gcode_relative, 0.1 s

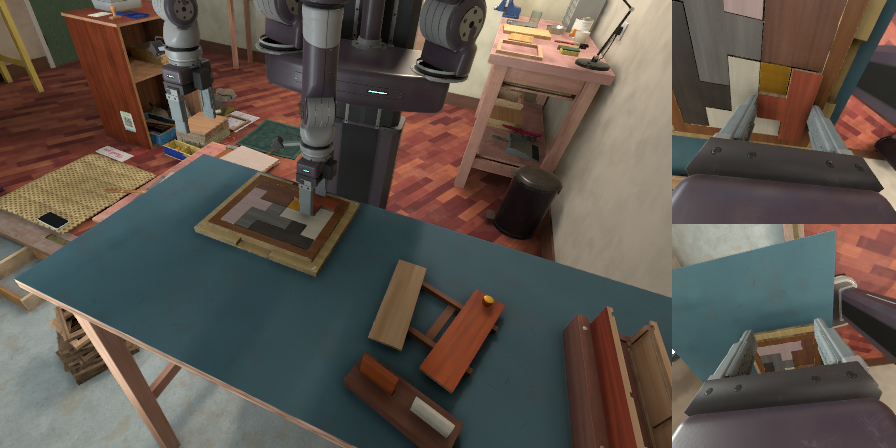R 280 -313 1005, 0 0 -100, -99 11 0, 81. L 280 -26 859, 0 0 -100, -99 11 0, 70. Base. Camera 941 182 1372, -75 -17 -64, -28 96 8

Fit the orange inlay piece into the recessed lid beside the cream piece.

T2 G91 G1 X-0.2 Y0.1 Z-0.9 A0.0 B0.0 C0.0 S60.5
